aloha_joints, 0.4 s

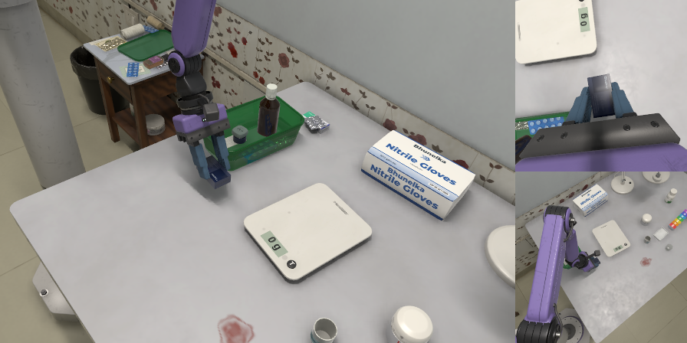R joints 43 -45 76 116 -142 36 16, 422 -162 81, 30 -35 -89, -77 -64 0, 38. Camera 492 -782 680, 2 72 -69, 100 4 8
[0.756, -0.781, 1.320, 2.024, -2.477, 0.625, 0.277, 0.40]

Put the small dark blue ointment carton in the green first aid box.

[0.556, -0.729, 1.075, 2.137, -2.212, 0.454, 0.143, 0.30]
